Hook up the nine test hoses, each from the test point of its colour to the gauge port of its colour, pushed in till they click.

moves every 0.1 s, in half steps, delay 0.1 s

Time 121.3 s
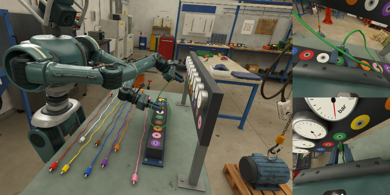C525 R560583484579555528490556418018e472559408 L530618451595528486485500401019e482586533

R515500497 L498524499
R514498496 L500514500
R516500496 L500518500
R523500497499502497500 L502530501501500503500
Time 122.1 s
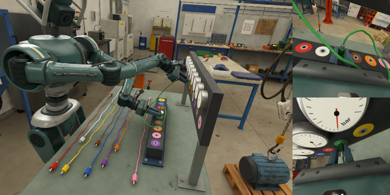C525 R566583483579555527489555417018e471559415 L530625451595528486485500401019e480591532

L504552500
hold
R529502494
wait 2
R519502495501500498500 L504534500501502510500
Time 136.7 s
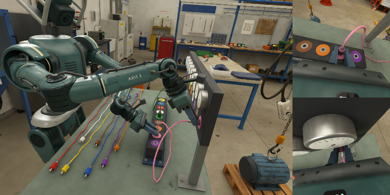C525 R551584374557582492487500401018e453554350 L524625410585551487485500401019e482582490

R518502497500500496500 L503532499500500507500e500500500
R508502498500500500500 L503516499501500503500
R501502498 L500506500
R498502499500500500500 L500498500500502500500
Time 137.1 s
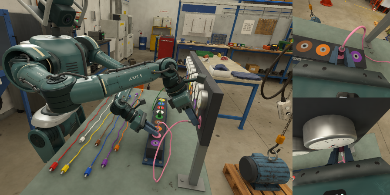C525 R551584374557582492487499401018e452554350 L524625410585551488485500401019e482581490

hold
R497500501 L502496501500500500500
hold
hold
R497502501502500501513 L500498500500500500513
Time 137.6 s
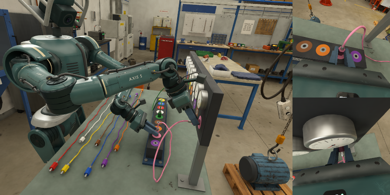C525 R551584374557582492487500401018e452553349 L524625410585551487485500401019e482581490

hold
L500498500
hold
R490490501499500502500 L486496501
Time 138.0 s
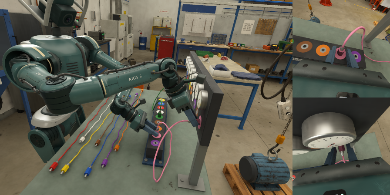C525 R551584374557582493487500401031e452554349 L524625410585551487485500401032e482581490

R470474504498496503500 L459486504499498502500
R442468508494488510500 L422484504494492506500
R415478516489478519500e470478471 L390494504489484512500e486518480
R400496521485472526500e468480472 L382506509485480519500e480528479
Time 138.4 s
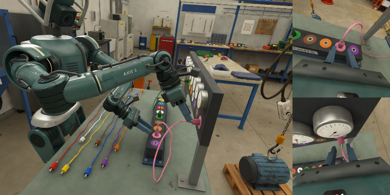C525 R542580375553585493493496400031e449552347 L513622410584553489489497401032e482582490

R398516525482466531500e473488478 L396518521483478522500e480538491
R403530528479462532500 L421530542481474526500e483546513
R412540528479462532500 L447538564481472529500e491548543
R421544529479462532500 L474540589484472528500e499544573
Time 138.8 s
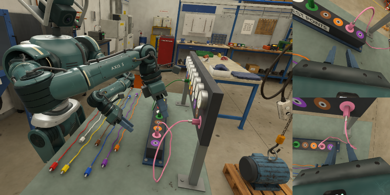C525 R521583380536593492520484403031e443549342 L493626417575565495507484402032e478589489

R430548526480464530500 L497538614488472525500e503538599
R440546524482466527500 L512532629493472521500e502530614
R450542520484470523500 L519526633495472518500e498518616
R458538517486474520500 L523520633497472514500e493508616
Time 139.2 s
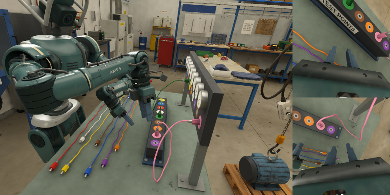C525 R507592385519597486547479414031e443550341 L492634441563577503530479407032e478597508

R462538518487476518500 L526514632500474512500e487500615
R465538517488476516500 L525512634503474511500e480494611
R467536513488478516500 L523510633503472511500e475486608
R467536513488478516500 L522508635504472509500e470480605
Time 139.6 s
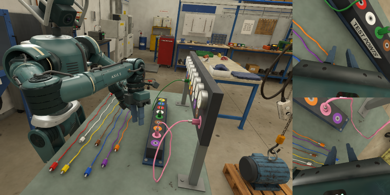C525 R499600389510597480564478427031e445551343 L497637469554583514549482415032e476598533

R470536515488478516500 L519504633505472507500e466474600
R470538515488478516500 L516502633506470506500e461470595
R469538514489478515500 L512500636506468506500e456466590
R469540514489476515500 L508498636506470506500e451460585
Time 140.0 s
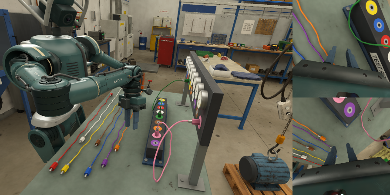C525 R493608392502596472578481440031e448553345 L501638498545585528567488427032e469592555

R470540515488476514500 L505496636507470504500e448456579
R471542518488478514500 L500494636509470505500e445454572
R471542518489478515500e521500524 L499492635507470504500e442450566
R471544518489478515500e522494526 L496492636507470504500e441448559
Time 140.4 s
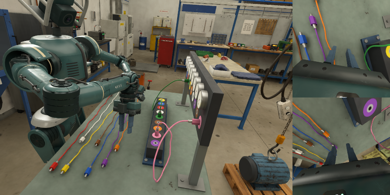C525 R485618396497593463590486458031e453556350 L502636531533584542584494446032e454580576

R474542517489478515500 L493494637508470502500e441448551
R476544518489480515500 L494494635506472501500
R476546518489480512500 L494494635505472503500
R478548518489480512500 L494496623505474503500
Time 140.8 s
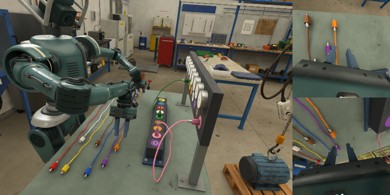C525 R481626399494590456595493471031e456558355 L501635556523583551592498462032e445572584

R483544513491482511500e521514533 L495502605503478502500
R490538510492486509500e521500533 L496508579502482501500
R496532507494488506500e516500528 L501514551502486501500
R502524504497492505500e509506517 L502512529502490501500
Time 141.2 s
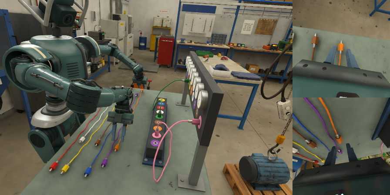C525 R478635401493586449599498484031e461561361 L500636576514582556597500477032e437565588

R502512501e503504506 L501508510
R500504500e500500500
hold
hold
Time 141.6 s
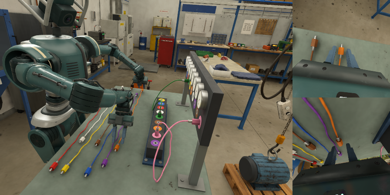C525 R478637402493585448599500486031e462561364 L501637579512582557598500480032e437565588

R498516496 L503516499500496500500
R497530494 L505530499498490499500
R499534495 L505534499
R499526497 L503528499
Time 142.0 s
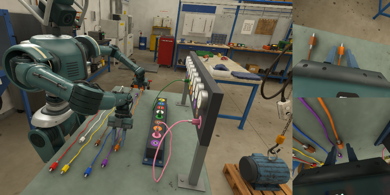C525 R477641401493585449599500486031e462563364 L501641579509582556599500484032e438567587

R498518499 L500518500
R500510500 L500510500
R500510500 L501504498
L501502498
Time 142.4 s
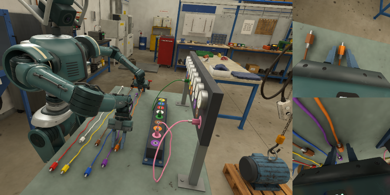C525 R477643401492585448599500486031e462565364 L501645579509582556599500484032e440569587

hold
hold
R500510500503500499468 L501502498500500500468
hold
R503510499502500497500
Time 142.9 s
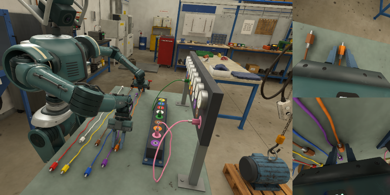C525 R477643401491585449599501486022e462565364 L501645579509582557599500484025e440569586

hold
hold
hold
R504494500503502495500 L507488495
R502466504506504490500 L514462487499504502500
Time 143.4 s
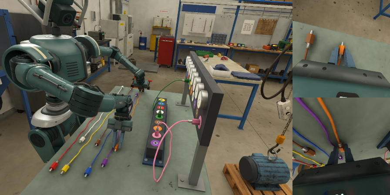C525 R477643401492586449599501486019e462565364 L501645578509582557599500484019e440569586

R500430512510510483500 L528432472497512501500
R497402526517518475500e486444469 L542410450498522499500
R503400534523524467500 L553406431498528499500
R516414537524526466500 L555412421499532502500e543502481
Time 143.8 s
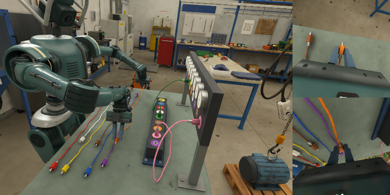C525 R477628405502591458596487476019e459555357 L508630570516583554596499473019e443568585

R529434537525528464500 L550418416499534502500
R543454538525528464500 L543424412500534500500
R553470537527528465500 L537430404500534500500
R559482534527528465500 L535434395500536500500
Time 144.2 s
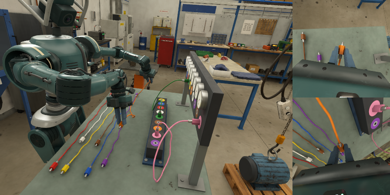C525 R482616412517594471585471456019e457552356 L517614555526583549588500453019e451569582

R557490530527526465500 L532442387500540500500
R549496528526526467500 L532448380498540499500
R542500524525526468500 L533452374497542498500e567498439
R536502521525526468500 L532458371497542498500e564484437
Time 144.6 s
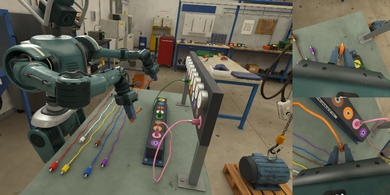C525 R494613418536592484565462434019e457554355 L524602531539583539572499430019e464571572

R537502516526526471500 L531460370497542498500e560474435
R537502512526526471500 L528458371497542498500e556470435
R542502508527528469500 L525456372499542497500
R550500505528528468500 L525454372499542497500
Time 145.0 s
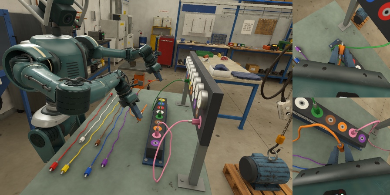C525 R502614422553584491542464417019e456559354 L531593503549584524547497412019e477566558

R555498501528528468500e497526501 L524460373499542497500
R556500500528530468500 L527466377501542498500
R555502501528532468500 L532480380503540499500
R552502502528532468500 L540494382503538499500
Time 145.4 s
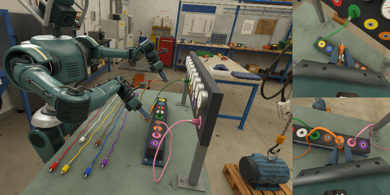C525 R513614423570571493515476404019e456565355 L536584476555583508518497402019e486562541

R544506500526528471500 L545506392504534498500e517488427
R534510501522524473500 L546512411504528498500
R522516501516518479500 L544512435501522498500
R512520502511512485500 L539510460500516500500e503510463
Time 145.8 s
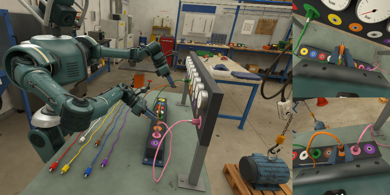C525 R523615423582556489491493401019e456574358 L545584454556583496493500400019e490559524

R506516501507506492500 L527508481500508500500e500510479
R502508501 L513504494e500508488
Le499500502
hold
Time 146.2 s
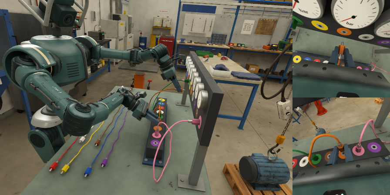C525 R525618423585550487485500401019e456578360 L551586448556583492485501401019e490561518

hold
L500500500500500500500
hold
L500500500
